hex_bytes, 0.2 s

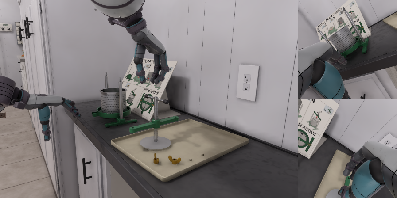R 0 112 783, -7 100 -4, 84 8 53, 25, tips 21 35 153, 30 81 154, 6 81 154. L -334 301 824, 23 93 30, -56 38 -74, 119, tips 21 14 152, 30 -130 154, 6 -130 154. Camera 338, 0 23 97, 100 0 0

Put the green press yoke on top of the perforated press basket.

6307BA87E7BB7DC759C8D800800800800800800800800800800800800800800800000800800800800800800800800800
